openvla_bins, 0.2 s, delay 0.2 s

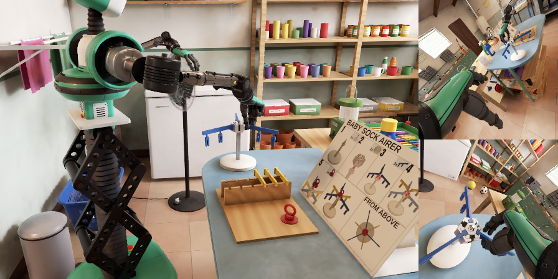R 157 -62 1308, 7 91 42, 54 -39 75, 15, tips 15 32 124, 23 62 126, 6 62 125, -10 40 63, -22 40 56. L -121 -355 1754, 20 96 18, -75 3 67, 96, tips 15 12 123, 21 -106 124, 4 -106 125, -13 -107 122, -28 -104 102. Base. Camera 585, -1 -94 -35

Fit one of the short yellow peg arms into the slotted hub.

143 134 90 131 163 144 41 128 128 128 128 128 128 128 128 128 128 128 128 128 128 128 128 128 128 128 128 128 255 128 128 128 128 128 128 128 128 128 128 128 128 128 128 128 128 128 128
